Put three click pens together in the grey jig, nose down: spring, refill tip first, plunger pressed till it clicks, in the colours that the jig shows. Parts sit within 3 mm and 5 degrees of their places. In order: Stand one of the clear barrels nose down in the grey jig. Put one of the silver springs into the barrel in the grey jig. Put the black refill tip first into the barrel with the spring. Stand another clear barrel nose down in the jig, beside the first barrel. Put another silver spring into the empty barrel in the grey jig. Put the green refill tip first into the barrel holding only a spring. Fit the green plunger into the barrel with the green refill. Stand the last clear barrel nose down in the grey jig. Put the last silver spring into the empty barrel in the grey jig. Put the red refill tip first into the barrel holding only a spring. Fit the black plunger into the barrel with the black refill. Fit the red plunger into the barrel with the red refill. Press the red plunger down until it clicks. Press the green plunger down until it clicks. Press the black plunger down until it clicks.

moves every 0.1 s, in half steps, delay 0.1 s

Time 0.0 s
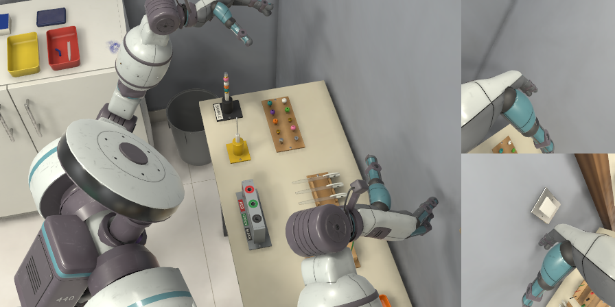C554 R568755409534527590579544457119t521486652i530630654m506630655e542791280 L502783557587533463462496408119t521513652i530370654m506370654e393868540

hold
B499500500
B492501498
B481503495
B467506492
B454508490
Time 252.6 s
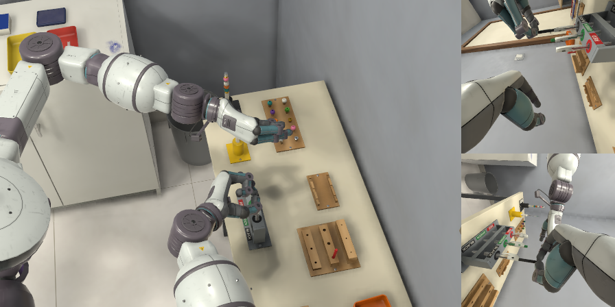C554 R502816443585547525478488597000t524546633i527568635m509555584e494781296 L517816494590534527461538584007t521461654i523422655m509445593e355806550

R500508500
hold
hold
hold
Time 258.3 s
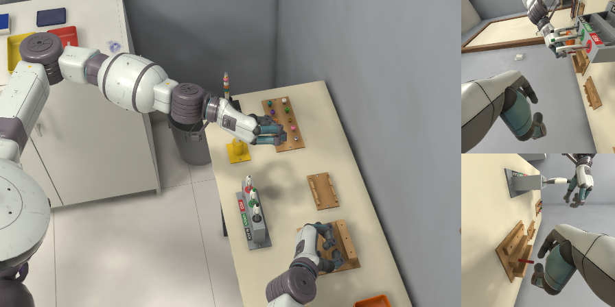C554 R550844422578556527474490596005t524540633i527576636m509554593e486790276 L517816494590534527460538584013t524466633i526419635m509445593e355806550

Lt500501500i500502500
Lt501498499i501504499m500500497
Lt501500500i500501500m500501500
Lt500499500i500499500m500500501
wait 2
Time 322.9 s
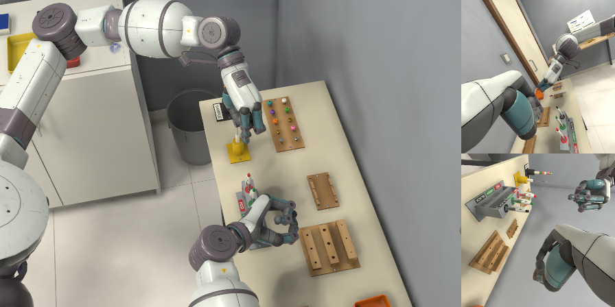C554 R524813420589546501502495600000t524549632i528566635m509555585e488787280 L494795473509594466449533579000t530445600i526441653m508446593e375777546

Li500499500
Li500501500
Li500499500
hold
hold
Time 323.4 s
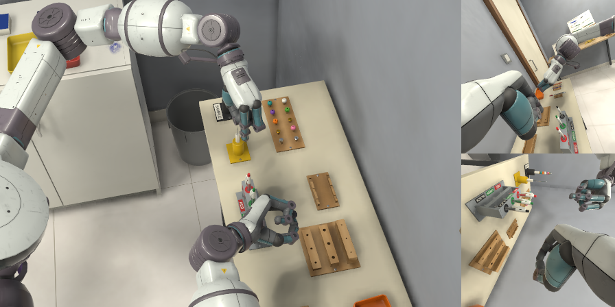C554 R524813420589546501502495600000t524549632i528566635m509555585e488787280 L494794473509594467449533580000t530445600i526441653m508446593e375777546

R492504507499498497500t501500500i501500500m500500501 Li500499501
R481506515500494496500t501496500i500504500m500500503
R462512529500490491500t500492501i499509500m500500506
R446516541500488484500t500491501i498511500m500500507
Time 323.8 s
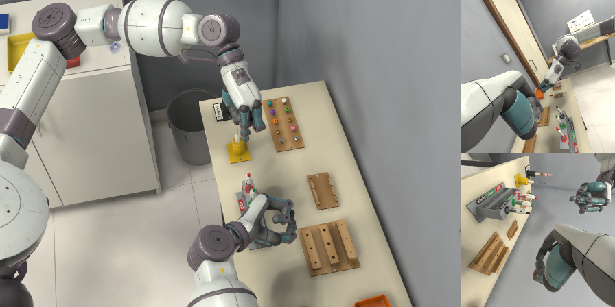C554 R522814421589545502500495600000t524548632i528567635m509554586e489788281 L494794473509594467449533580000t530445600i526440654m508446593e375777546

R433520553499484481500t500494501e520522547
R429520557500482479500i499503500e521520550
R429520557500482479500e521524554
R432522554500484479500t500501500i500499500e521528554
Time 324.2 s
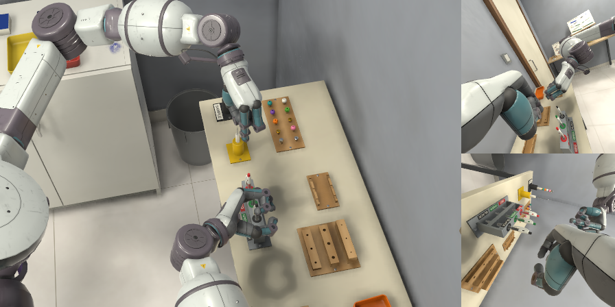C554 R508817433594532513488496599006t524539633i526577635m509554593e493793293 L494794473509594467449533580000t530445600i526440654m508446593e375778546

R446524546499484481500
R464528537500486484500
R489532524500490491500 L500500500
R510532510501494494500
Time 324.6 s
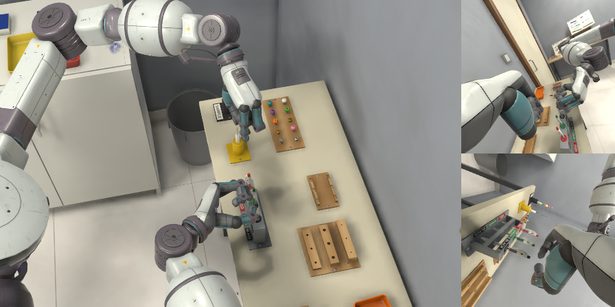C554 R498822442595521523477499597005t524540633i526576635m509554593e496800300 L494794473509594467449533580000t530445600i526440654m508446593e375777546

R519526503
R515520501
R508508502
R504504502
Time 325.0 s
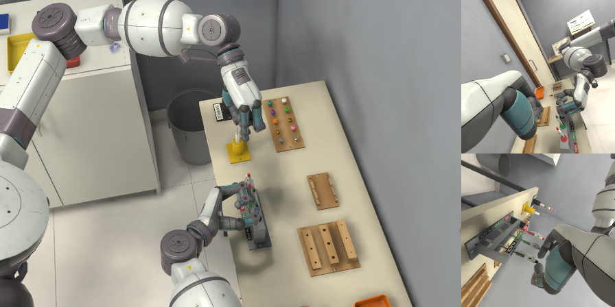C554 R501826443595519524476499597005t524540633i526576635m509554593e495803299 L494794473509594467449533580000t530445600i526440654m508446593e375777546

hold
hold
Rt500501500i500498500
Rt500505500i501495500
hold
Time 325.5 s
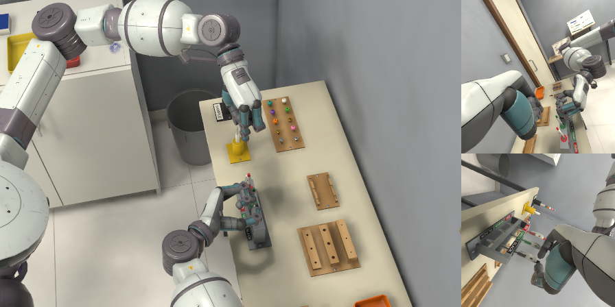C554 R502827444595519524475499597004t524541633i527575635m509554593e495803299 L494794473509594467449533580000t530445600i526440654m508446593e375777546

Rt500504500i501495500
Rt500503500i500495500
Rt500503500i500495500
Rt500504500i500495500
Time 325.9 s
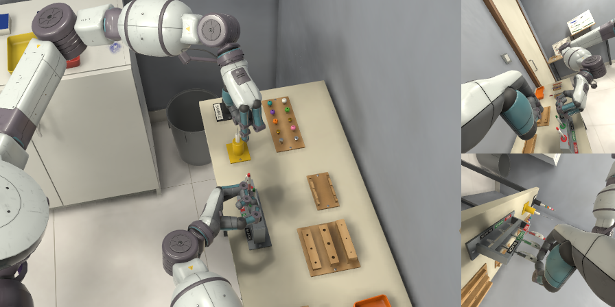C554 R502827444595519524475499597000t524546634i527569635m509554593e495803299 L494794473509594467449533580000t530445600i526440654m508446593e375777546

Rt500501500i500499500
Rt500501498i500498498m500500499
Rt501503497i501497497m500499496
hold
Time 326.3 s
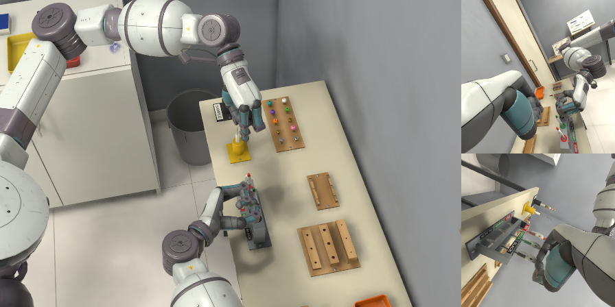C554 R502827444595519524475499597000t524546634i527567635m509554593e495803299 L494794473509594467449533580000t530445600i526440654m508446593e375777546

Ri501496498m500500496
Rm500500496
Rm500500496
Rt500504498m500500496
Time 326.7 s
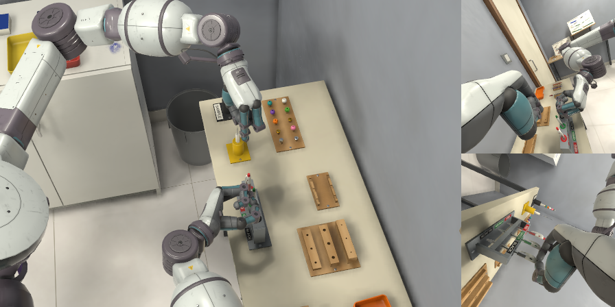C554 R502827444595519524475499597000t524546633i528567635m509554587e495803299 L494794473509594467449533580000t530445600i526440654m508446593e375777546

hold
R500500500m500500497
hold
R500498500m500501497
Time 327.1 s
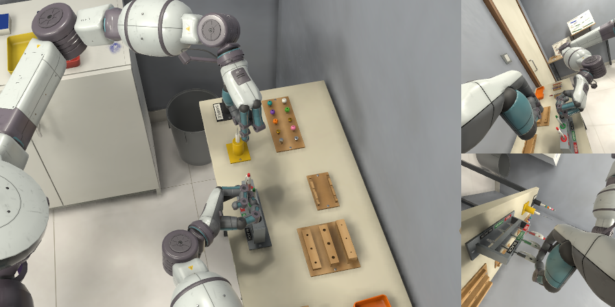C554 R502827444595519524476499597000t524546633i528567635m509554583e495803299 L494794473509594467449533580000t530445600i526440654m508446593e375777546

R500496500e502488501
R500496500e502488501
R500496500e501492498
R500496500e500496500
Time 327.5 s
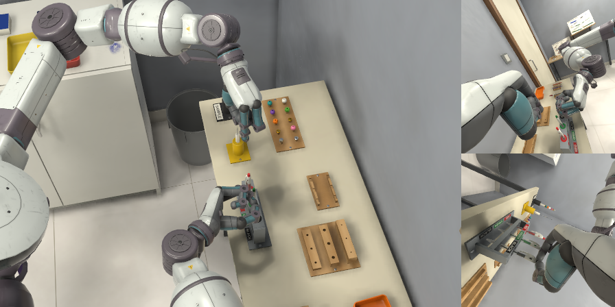C554 R502826444595519524475499597000t524546633i528567635m509555581e495801299 L494794473509594467449533580000t530445600i526440654m508446593e375777546

R500494500e500496500
R500496500e500498500
Re500498500
hold
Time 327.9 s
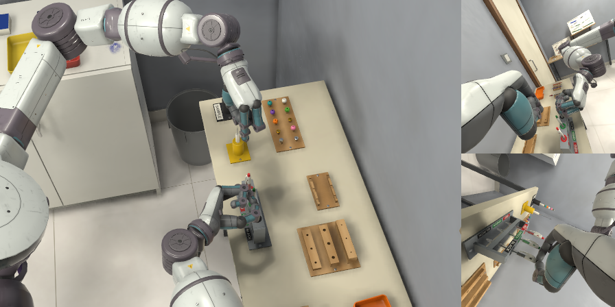C554 R502825444595519524476499597000t524546633i528567635m509555581e495801299 L494794473509594467449533580000t530445600i526440654m508446593e375777546

hold
R500502500
hold
R500504500
R500504500
hold
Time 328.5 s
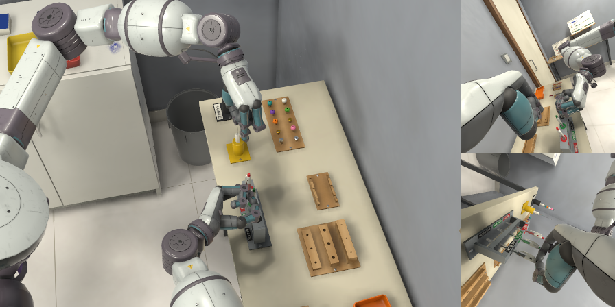C554 R502826444595519524476499597000t524546633i528567635m509555581e495801299 L494794473509594467449533580000t530445600i526440654m508446593e375777546

hold
hold
Rt501502499i500498499
Rt501500500i500499500
Rt500499500i500501500
